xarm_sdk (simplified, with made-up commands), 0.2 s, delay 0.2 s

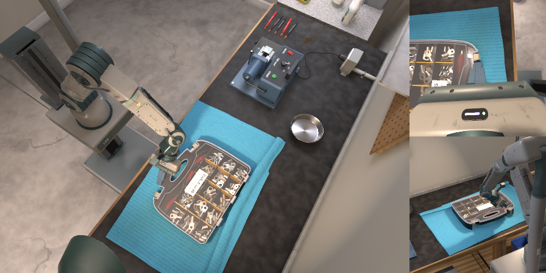R 508 -85 106, 7 -64 -77, -99 -10 -1, 0. Camera 793 -205 1124, -22 34 -91, 83 55 1
arm.set_servo_cartesian([507.9, -85.3, 105.7, -179.5, -39.8, -84.4])
arm.set_gripper_position(0)

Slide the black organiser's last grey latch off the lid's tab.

arm.set_servo_cartesian([507.0, -102.8, 106.1, -179.5, -39.8, -83.1])
